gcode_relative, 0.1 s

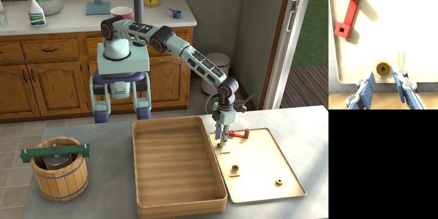R 555 442 60, 0 0 -100, 97 23 0, 36. Base. Camera 1631 25 1092, -78 11 -61, 14 99 0

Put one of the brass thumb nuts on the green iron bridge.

G91 G1 X0.1 Y-0.1 Z-0.5 A0.0 B0.0 C0.5 S35.8
